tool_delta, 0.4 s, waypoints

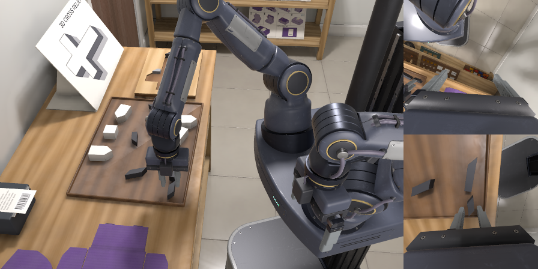R -99 874 722, 0 100 0, 100 0 -6, 29. L 199 634 433, 0 100 0, 26 0 -97, 110. Base. Camera 930, -1 69 72, 100 1 0

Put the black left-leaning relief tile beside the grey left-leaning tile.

R499500522500500499500 L500500500 B500500500
